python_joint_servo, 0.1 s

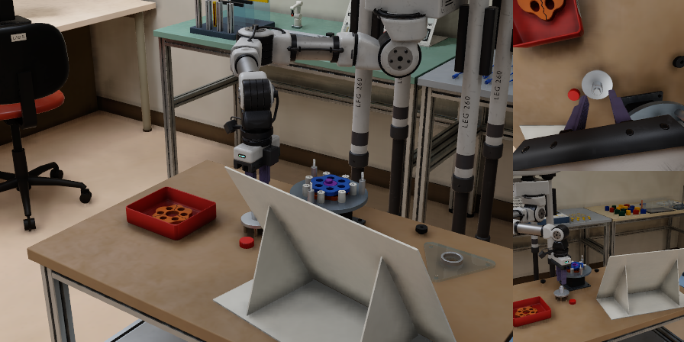R joints 60 94 -91 100 -86 88 -50, 748 -84 872, 0 1 -100, -100 0 0, 37. Torso joints 599. Base. Camera 2000 778 1591, -75 -52 -40, -56 83 -1
arm.servo_j([1.042, 1.637, -1.587, 1.750, -1.503, 1.538, -0.866])
arm.gripper.move(0.037)
torso.move(0.599)
base.move(0.000, 0.000, 0.000)

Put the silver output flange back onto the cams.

arm.servo_j([1.042, 1.625, -1.603, 1.747, -1.522, 1.523, -0.870])
